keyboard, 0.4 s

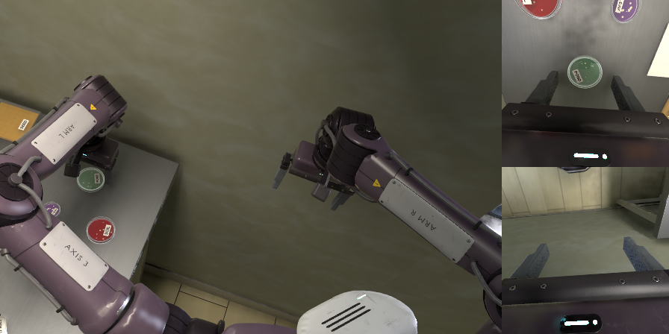R 313 827 480, 0 100 0, -96 0 27, 110. L -110 1032 587, 0 100 0, -96 0 26, 78. Camera 1086, 20 83 52, 97 -24 0

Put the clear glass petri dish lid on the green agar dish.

L> a6 r68 s24
